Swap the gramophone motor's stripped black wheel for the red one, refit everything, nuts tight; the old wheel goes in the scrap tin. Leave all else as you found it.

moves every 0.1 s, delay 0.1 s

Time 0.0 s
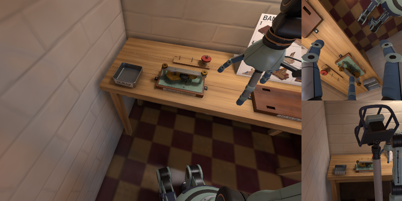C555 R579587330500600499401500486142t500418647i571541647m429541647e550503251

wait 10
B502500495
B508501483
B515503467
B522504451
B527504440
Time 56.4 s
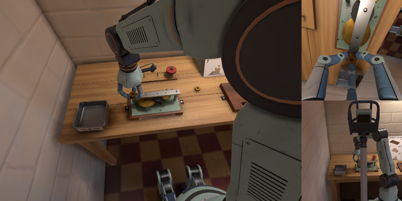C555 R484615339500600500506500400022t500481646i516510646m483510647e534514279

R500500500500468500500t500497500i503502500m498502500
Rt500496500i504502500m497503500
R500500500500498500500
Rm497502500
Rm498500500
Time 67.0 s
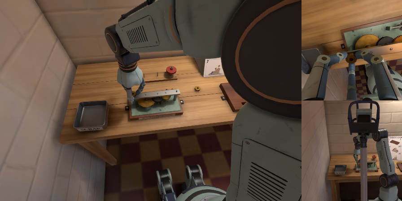C555 R484614339500600500582500443023t500480646i516509647m483510647e534514279

R500499500500477500500
R500499500500457500500m516491491
R500499500501447500500i485491491
R500499500501446500500
R500499499500445500500
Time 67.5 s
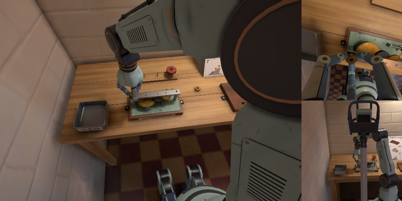C555 R484614339500600500600500505022t500480646i516509646m483509646e534514279

R500499499500446500500
R501499500501446500500
R501499499501446500500
R501499499500445499500
R501499500500446499500
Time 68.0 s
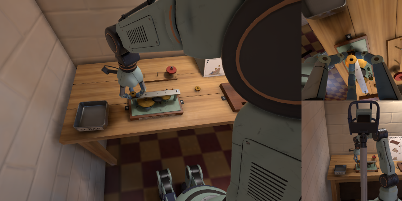C555 R484614339500600500557500582022t500481646i516509646m484510646e534514279

R501499500500446500500
R501499499500446500500
R501499500501446500500i483491491m515492492
R501499500501446500500
R501499500500446500500
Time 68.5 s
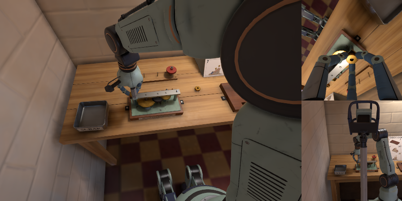C555 R484614339500600500449500586022t500481646i517509646m484510646e534514279

R501499500500446499500
R501499500501445500500
R501499500501445500500
R501499500501446500500
R500499500500446500500
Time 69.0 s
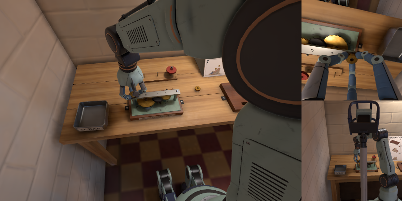C555 R484614339500600500400500501022t500482646i516510646m484511646e534514279

R500499500500446499500
R500499500501446499500
R500499500501445500500
R501499500500446500500
R501499500500446500500i484491491m517491491
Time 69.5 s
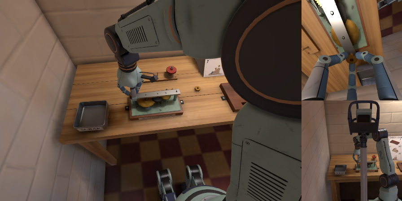C555 R484614339500600500439500421022t500481646i516510646m484511646e534514279

R500499500501446500500t500509496i488493494m513493494
R500499500501445500500t500503499i496498498m505498498
R500499500500449500500t500499500i501500500m499501500
R500500500500468500500t500497500i503501500m498502500
Rt500496500i504502500m497502500
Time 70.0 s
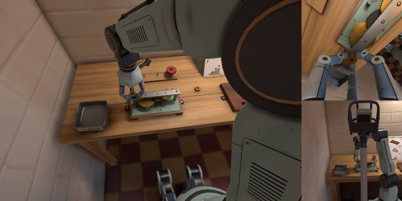C555 R484614339500600500534500406024t500480646i516511647m482511647e534514279

hold
R500500500500500500500
Rt500499500i502501500m499500500
R500500500500504500500t500499500
R500500500500522500500i501500500m499500500
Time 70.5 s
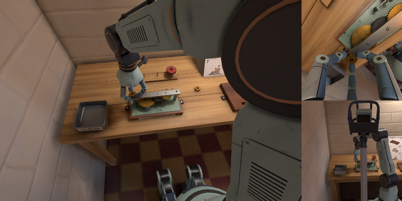C555 R484614339500600500543500410032t500476646i520513647m479513647e534514279

R500500500500541500500
R500500500500549500500
R500500500499551500500
R500500500499552500500
R500500500500552500500
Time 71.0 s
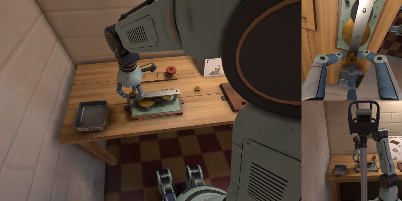C555 R484614339500600500464500407033t500475646i521513647m479513647e534514279

R500500500500551500500
R500500500500551500500
R500500500499552501500
R500500500499552501500
R500500500500552500500
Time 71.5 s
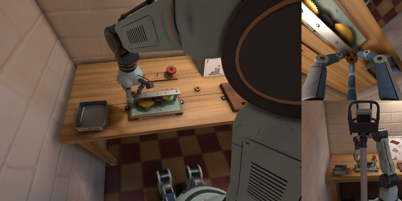C555 R484614339500600500403500477034t500475646i521513647m478513647e534514279

R500500500500552500500
R500500500499552500500
R500500500499552500500
R500500500500552500500
R500500500500552500500
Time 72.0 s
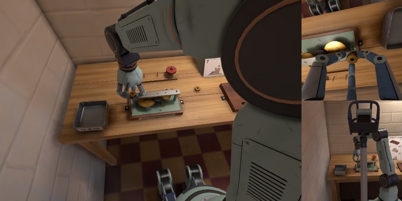C555 R484614339500600500427500569034t500475646i521513647m478513647e534514279

R500500500500551501500
R500500500500551501500
R500500500499552500500
R500500500499552500500t500505500i496497500m505497500
R500500500500552500500
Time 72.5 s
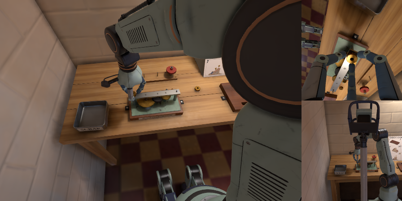C555 R484614339500600500506500600034t500475646i521513647m478513647e534514279

R500500500500549500500t500505500i496497500m505497500
R500500500500530500500t500499500i498499500m505497500
R500500500500511500500t500501499m502499499
Rt500506497i493497496m507495496
R500500500t500512496i487493494m512492493
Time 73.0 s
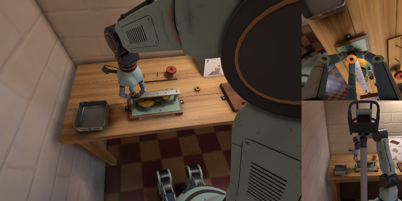C555 R484614339500600500567500575026t500478647i519510647m483510648e534514279

R500500500500496500500
R500499500500478500500t500509496
R500499500500459500500t500509496
R500500500500450500500i489492494m512493494
R500499500500448500500t500511495i487491493m514492492
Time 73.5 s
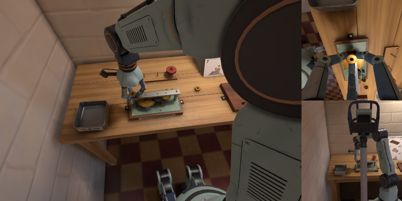C555 R484614339500600500530500595022t500480646i517510646m484509647e534514279

R501499500501449500500t500512495i486490492m515491492
R501500500501448500500t500513494i485490491m516490491
R500499499500447500500
R500499500500448500500
R501499500500449500500
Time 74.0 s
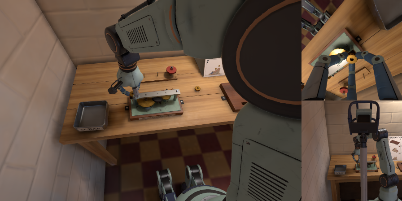C555 R484614339500600500437500578022t500481646i517510646m484509646e534514279

R501499499501449499500
R501499500501448499500
R501499500500449500500
R501499499500448500500
R501499499501447500500
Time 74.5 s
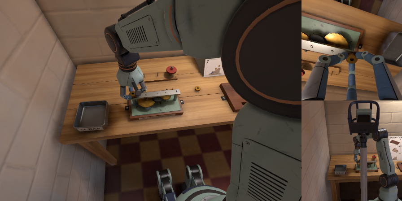C555 R484614339500600500400500503022t500481646i517510646m484510647e534514279

R501499500501448500500t500512495i486488492m517490491
R501499500500448499500
R501500500500448499500
R501500500500447500500
R501500500501448500500
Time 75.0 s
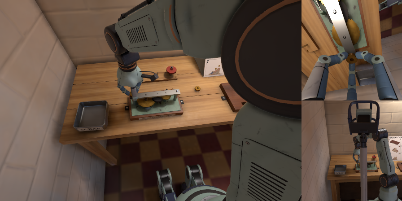C555 R484614339500600500443500418022t500481646i517509646m484510647e534514279

R501500500501449500500
R501500500500448500500
R501499500500451500500
R501498500501470500500i485491492
R501497500
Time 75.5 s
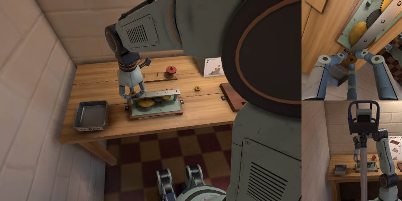C555 R484614339500600500540500408022t500481646i517509646m484510647e534514279

hold
hold
hold
R500495500
R502491500500502500500
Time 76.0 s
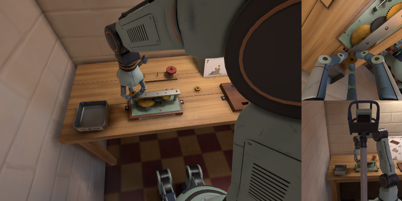C555 R484613339500600500543500410022t500480647i517509646m484510647e534513278

R508486500500512500500
R516485499499526500500
R528488498499538500500
R540494496499547500500
R546498496500550500500
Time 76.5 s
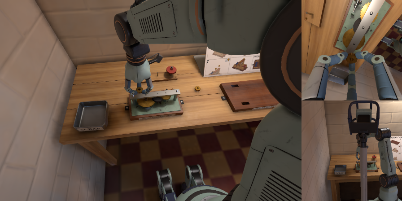C555 R493607339499600500499500400022t500480647i517509646m485509647e539510274

R547499496500550499500
R548500496499551499500
R548500496499550500500t500513494m515489491
R549500497500551500500
R548500497500550499500
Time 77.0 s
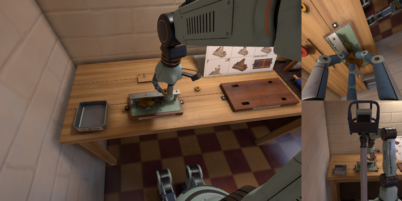C555 R522606336499600501412499452022t500480646i517509646m484509646e550505263

R547500496499550499500
R548500496499550499500
R549500496499550499500
R548500497500550500500
R548501497500551500500
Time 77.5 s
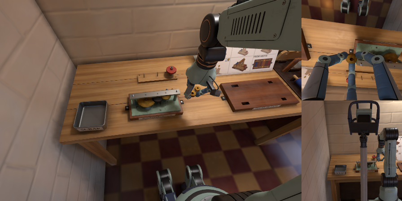C555 R549606334499600500410499544022t500480646i517509646m484509646e552504256

R547505496499550499500
R542516497499550499500
R534529498500549499500
R521539499500538499500
R510545500500525500500
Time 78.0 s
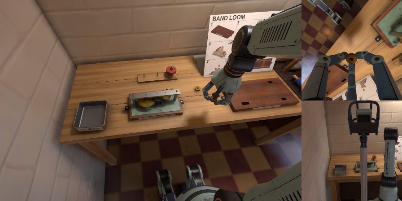C555 R568618332500600500477500597022t500480646i517509646m484509646e553505263

R502544500500512500500
R500539500
R500531500
R500524500
R500514500
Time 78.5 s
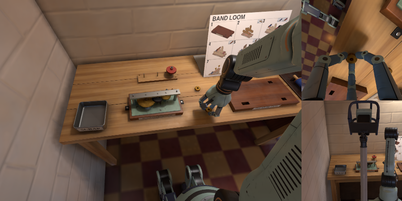C555 R569636332500600500488500599022t500480646i517509646m484509646e555509274

R500506500t500510496i489493495m512493494
R500502500t500503498i496497498m504497498
R500502500t500499500i501500500m499500500
Rt500497500i502501500m497501500
Rt500495500i504502500m495502500
Rt500490500i508505500m490505500
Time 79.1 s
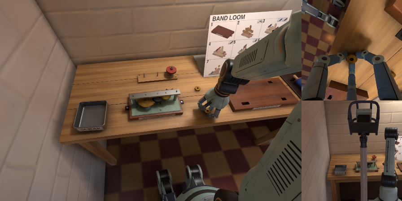C555 R569639332500600500488500599025t500479646i519510646m483510646e556510277

Rt500489500i509506500m489506500
Rt500490501i509506501m489506501
Rt500488501i511507500m488507500
R500496500t500486501i513508500m487508500
R500489500t500487501i512508500m488507500
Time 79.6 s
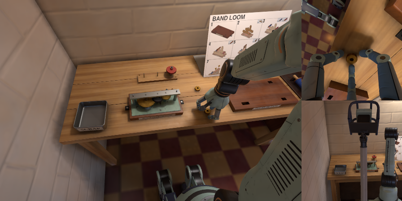C555 R569639332500600500488500599053t500465646i530517646m470517646e556510277

R500479500t500498500i502502500m498502500
R499470499t500505500i496498501m504498501
R499460499
R499453500t500504500i496497500
R491452502
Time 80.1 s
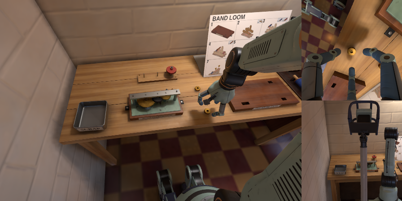C555 R569623332500600500488500599060t500462647i533519647m467519647e553505264

R480456504i499499500m501499500
R466469506
R455484508
R449494510
R448498510
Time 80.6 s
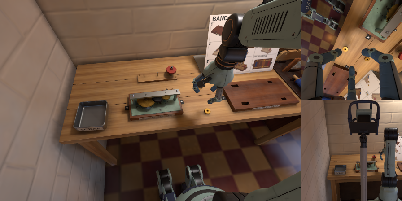C555 R553606335501600500488500599057t500463647i532518647m468518647e552504258

R447499510
R448500509
R447500510
R448500510
R453503509
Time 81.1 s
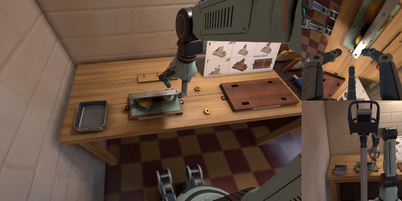C555 R527605340501600500488500599057t500463647i532518647m468518647e549506265

R459508507
R470514505
R482516504
R493513502500501501500
R499507500
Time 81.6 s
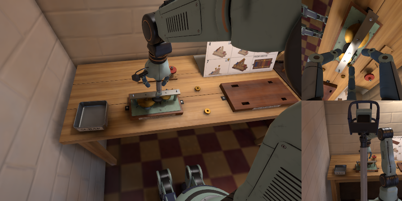C555 R507611344501600500488500599057t500463647i532518647m468518647e543510274

hold
R500501500
hold
hold
hold
R499504500500499500500
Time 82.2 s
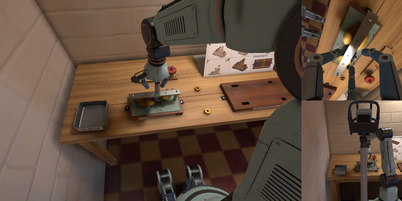C555 R507612344500600500489500599057t500463647i532518647m468518647e543510275

R498509500
R498513500500499500500
R499515500500498500500
R500512500
R500507500500499500500
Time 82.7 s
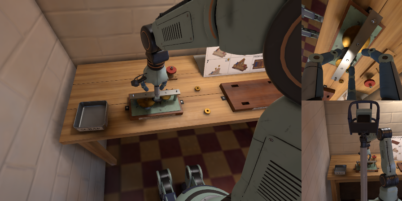C555 R506618344500600500486500599057t500463647i532518647m468518647e541511277

R500503500
hold
Rt500506500i495497500m506497500
Rt500512500i489494500m511494500
Rt500512500i489494500m511494500
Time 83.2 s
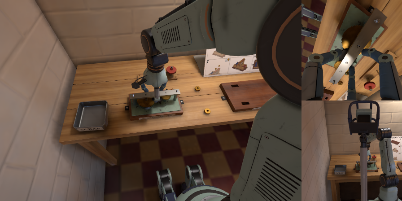C555 R506619344500600500485500599052t500466647i529517647m470517647e541512278

Rt500504499i498499499m502499499
Rt500504499i494496498m506496498
Rt500508497i491494496m510494496
Rt500511497i487492495m513492495
Rt500510496i490493495m509493495
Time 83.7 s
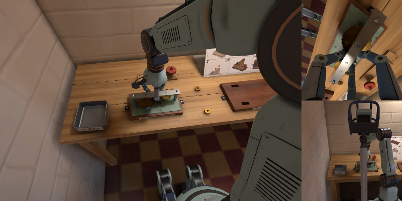C555 R506619344500600500485500599031t500474646i519513645m482512645e541512278

Rt500512496i493492497m506493497
Ri497492498m504493498
Rm503492498
Rt500511496i498491498
R500498500
R500495500m502491498
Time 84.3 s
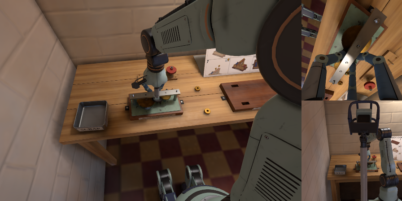C555 R506619344500600500485500599026t500475647i515512645m485512645e541512278

R500489499
R501483499
R504478499t500512495i499491497m502491497
R510477498500499500500
R521481497500491500500t500512496i493494496m507494496
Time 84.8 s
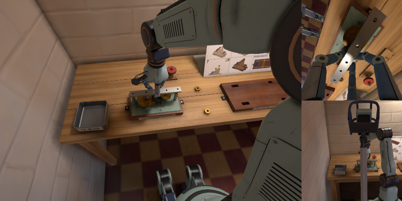C555 R508611344500600500485500599027t500474647i515511645m484511645e544509273

R532488496500482500500
R538494496500475500500
R540499495500469499500
R541501495500466499500i496493497m504493497
R540502496500465499500
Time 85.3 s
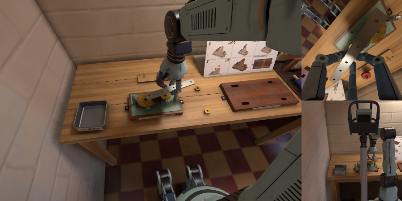C555 R524607342500600500451500587024t500474647i513512644m487511644e549507267

R540501496500465499500
R540501495500465499500t500512495i497492497m503493497
R540501495501466499500
R540503495501465499500
R536509496500466499500
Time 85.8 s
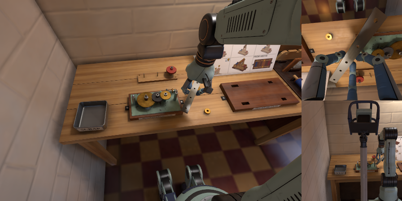C555 R548609339499600501406499533024t500474647i513511644m487511644e552505261

R532517496500468499500
R523526498500474499500
R512531499500483499500i498492498m502493498
R505531500500491499500i496494497m504494497
R501527500
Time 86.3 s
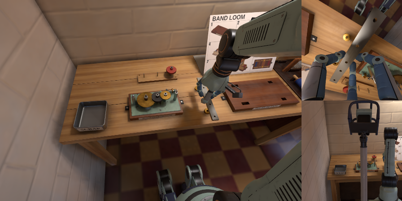C555 R561620337499600500401499489024t500474647i513511644m487511644e553506267

R500521499
R500515499
R500508500
R500504500
hold
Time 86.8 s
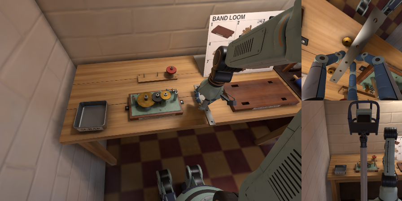C555 R561631337499600500401499486024t500474647i513511644m487511644e553509274

hold
hold
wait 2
R501499504
R503499510500499499500
R505500516
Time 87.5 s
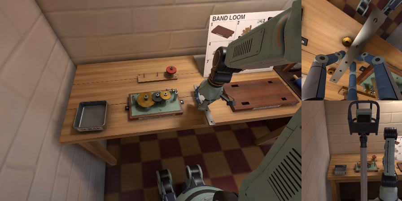C555 R562631338500600500401500486024t500474647i513511644m487511644e554510275

R505501519500499500500
R506505520501499500500
R506509519501499500500
R504512512
R501512504
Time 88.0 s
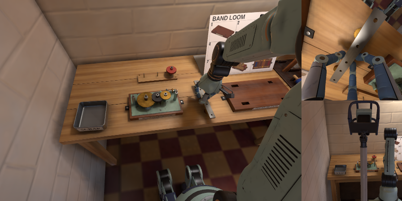C555 R564634347500600500401500484024t500474647i513511644m487511644e555513283

R500508501
R500504500t500509497i498495498m503495498
R500502500t500503499i499498499m501498499
Rt500499500i501500500m499500500
Rt500497500i503501500m497501500
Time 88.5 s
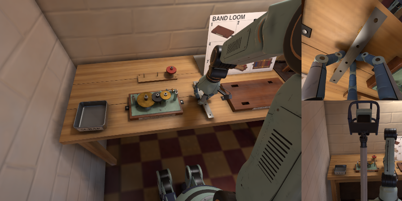C555 R565638349500600500401500484025t500473647i513512644m487512644e555515286

Rt500495500i505502500m495502500
Rt500488499i516507502m483507502
R500501500t500491499i516506502
Rt500496499i512504502m488504502
Rm494502501
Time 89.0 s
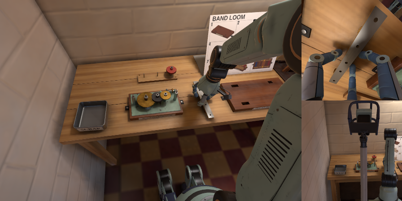C555 R565638349500600500401500484052t500462646i527517645m473518645e555515286

R500497500t500492500i511505501m489505501
R500491499
R500483500
R500475500
R500465500500506500500
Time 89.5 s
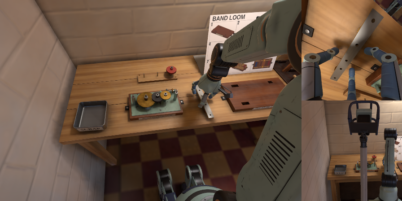C555 R564633349500600501401500484074t500455646i539522647m461523647e555513282

R500457500499518500500
R496455499499532501500
R488457499500542501500m499500500
R476465499500548500500
R463481498499549500500
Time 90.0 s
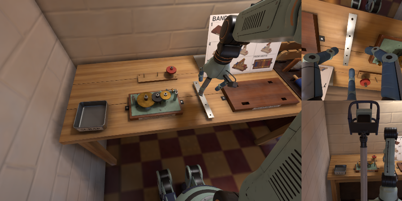C555 R562612348500600501404500528075t500454646i539523647m461523647e553508272

R454492498499550501500
R451497498500550501500
R452499498500550501500
R451500498500550502500
R454503498500543502500
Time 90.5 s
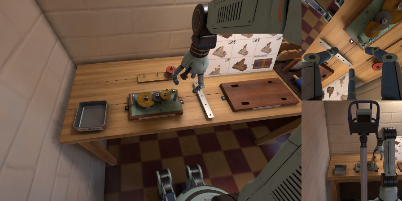C555 R539606347501600500465500594075t500454646i539523647m460523647e550507269

R460509498499530501500
R469515498499519501500
R481518499500508501500
R492515500
R498509500
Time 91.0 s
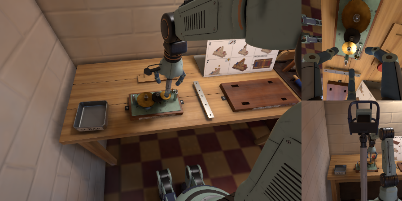C555 R520612346501600500515500599075t500454646i540523647m460523647e546509274

R500505500
hold
hold
hold
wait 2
R500505500
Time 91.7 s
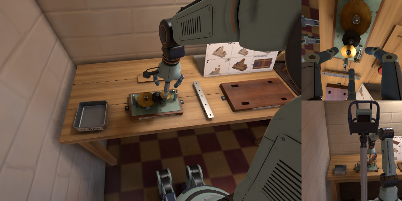C555 R519614346500600500515500599075t500454646i540523647m460523647e545510275

R501510501
R501515501
R500517500
R500514500
R500508500
